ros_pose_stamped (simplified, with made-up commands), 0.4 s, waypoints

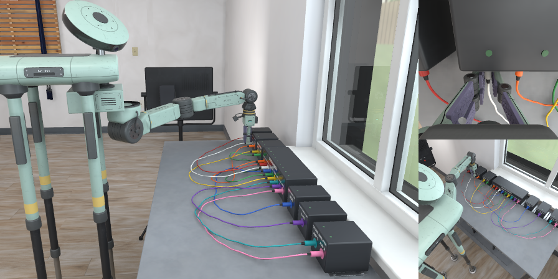R 863 259 54, -1 0 -100, -18 -98 0, 10. Base. Camera 218 -1435 597, 24 93 -29, 97 -25 0
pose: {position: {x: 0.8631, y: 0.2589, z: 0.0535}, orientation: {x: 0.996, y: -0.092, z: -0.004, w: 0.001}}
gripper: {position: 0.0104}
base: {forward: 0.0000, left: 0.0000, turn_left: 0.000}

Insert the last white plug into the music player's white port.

pose: {position: {x: 0.8760, y: 0.2564, z: 0.0535}, orientation: {x: 0.996, y: -0.092, z: 0.001, w: -0.001}}
gripper: {position: 0.0000}
base: {forward: -0.0001, left: 0.0000, turn_left: 0.000}
